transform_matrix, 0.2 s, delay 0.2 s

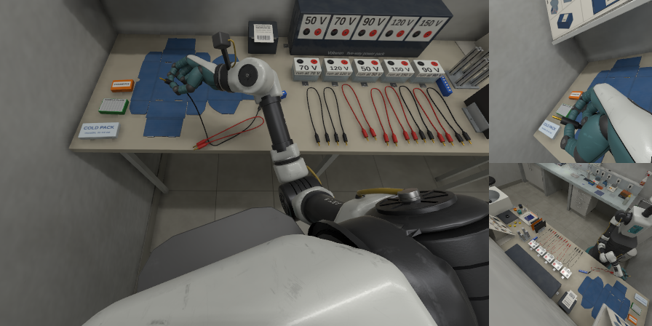R 525 8 202, 1 93 -38, 100 -1 -1, 0, tips 18 35 106, 19 55 108, 6 46 63, -10 43 56, -22 41 51. Base. Head -20 60. Camera 85 -25 582, 41 -17 -90, -34 -94 2
matrix: 0.009 1.000 0.006 0.525 0.375 -0.009 0.927 0.008 0.927 -0.006 -0.375 0.202; gripper: 0.000; thumb: 0.018 0.035 0.106; index: 0.019 0.055 0.108; middle: 0.006 0.046 0.063; ring: -0.010 0.043 0.056; little: -0.022 0.041 0.051
base: 0.000 0.000 0.000
head: -0.350 1.051

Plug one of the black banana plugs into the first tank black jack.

matrix: 0.009 1.000 0.007 0.524 0.374 -0.010 0.927 0.010 0.927 -0.006 -0.374 0.227; thumb: 0.021 0.057 0.093; index: 0.024 0.034 0.092; middle: 0.006 0.046 0.061; ring: -0.010 0.044 0.054; little: -0.022 0.042 0.050
